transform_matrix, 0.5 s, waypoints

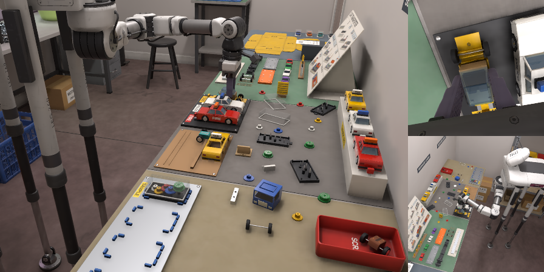R 645 181 849, 0 0 -100, -25 -97 0, 36. Base. Camera 560 -1042 1322, -1 88 -47, 100 1 1
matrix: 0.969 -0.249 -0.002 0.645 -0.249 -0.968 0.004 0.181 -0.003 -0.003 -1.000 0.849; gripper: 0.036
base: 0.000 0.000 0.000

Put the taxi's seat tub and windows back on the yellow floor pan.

matrix: 0.969 -0.249 -0.002 0.645 -0.249 -0.969 0.004 0.181 -0.003 -0.004 -1.000 0.843; gripper: 0.051
